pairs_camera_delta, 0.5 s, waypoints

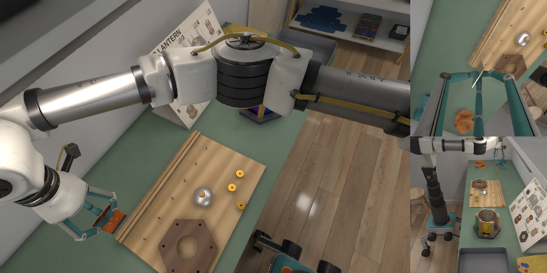R -230 184 499, 8 53 85, 86 40 -33, 0, tips 0 -6 198, 3 3 199, -4 3 198. Base. Camera 706, -8 -52 -85

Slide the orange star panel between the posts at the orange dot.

position x=+70 y=-102 z=+26 rotation rx=-2.0 ry=-13.2 rz=-21.7 grip=+44 thumb thumb_x=+0 thumb_y=+26 thumb_z=-12 index index_x=-33 index_y=-20 index_z=-19 middle middle_x=+32 middle_y=-19 middle_z=-18 | base forward=+0 left=+0 turn_left=+0.0
